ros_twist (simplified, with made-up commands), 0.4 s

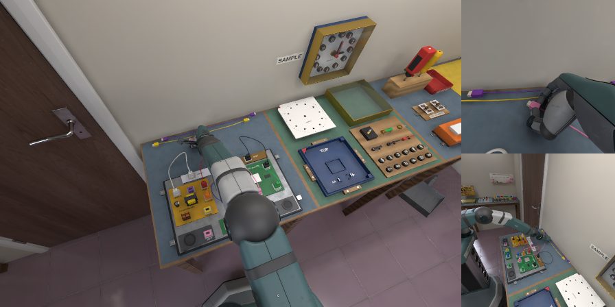R -81 789 -17, -46 24 -85, 45 89 1, 2, tips 19 34 107, 19 58 108, 7 44 67. Base. Head 77 58. Camera -45 239 743, 11 51 -85, 98 -22 0

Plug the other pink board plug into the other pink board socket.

twist: {linear: {x: 0.009, y: -0.012, z: 0.061}, angular: {x: 0.01, y: -0.04, z: 0.06}}
gripper: {position: 0.000}
thumb: {thumb_x: -0.002, thumb_y: -0.002, thumb_z: 0.005}
index: {index_x: -0.001, index_y: 0.002, index_z: 0.002}
middle: {middle_x: 0.000, middle_y: 0.003, middle_z: -0.003}
cmd_vel: {linear: {x: 0.000, y: 0.000}, angular: {z: 0.000}}
head: {pan: 0.00, tilt: 0.00}
